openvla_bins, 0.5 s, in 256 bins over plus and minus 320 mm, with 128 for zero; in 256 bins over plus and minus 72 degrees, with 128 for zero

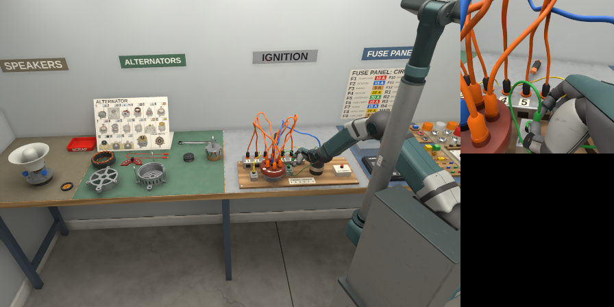R 304 46 1549, -55 57 61, 23 -60 77, 0, tips 18 35 106, 19 56 108, 7 45 63. Base. Camera 1895, -2 -81 -58

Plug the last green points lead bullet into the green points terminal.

123 125 137 127 128 128 0 128 128 128 128 128 128 128 128 128 128 128 128
